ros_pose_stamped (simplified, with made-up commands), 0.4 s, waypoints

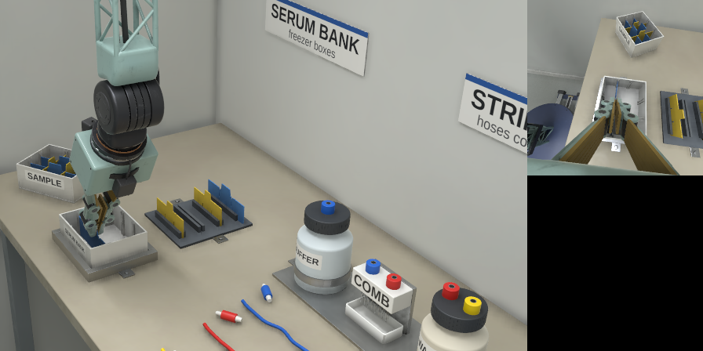R 512 190 890, -1 47 -88, 100 0 0, 1. Camera 14 -1009 1667, 52 71 -46, 82 -57 4
pose: {position: {x: 0.5116, y: 0.1901, z: 0.8895}, orientation: {x: -0.685, y: -0.687, z: -0.171, w: 0.174}}
gripper: {position: 0.0009}

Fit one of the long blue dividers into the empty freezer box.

pose: {position: {x: 0.5116, y: 0.1900, z: 0.8895}, orientation: {x: -0.685, y: -0.686, z: -0.171, w: 0.174}}
gripper: {position: 0.0180}
